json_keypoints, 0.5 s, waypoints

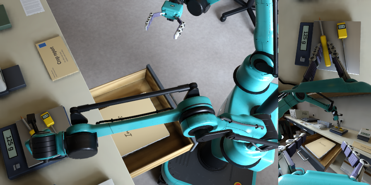R 486 -109 294, 9 99 -7, 99 -10 -11, 116. L 770 445 199, 45 -27 -85, -52 -86 0, 19. Camera 379 709 1188, 10 -50 -86, -95 -31 7
{"right": {"points": [475.0, -228.6, 302.9, 418.9, -102.6, 301.6, 553.5, -116.2, 287.3]}, "left": {"points": [715.9, 477.4, 301.4, 759.9, 428.0, 199.4, 780.0, 461.4, 199.3]}}

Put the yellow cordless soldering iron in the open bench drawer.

{"right": {"points": [475.0, -229.6, 302.7, 419.0, -103.5, 301.4, 553.5, -117.2, 287.3]}, "left": {"points": [715.6, 477.9, 332.8, 764.1, 436.4, 230.7, 774.5, 453.6, 230.6]}}
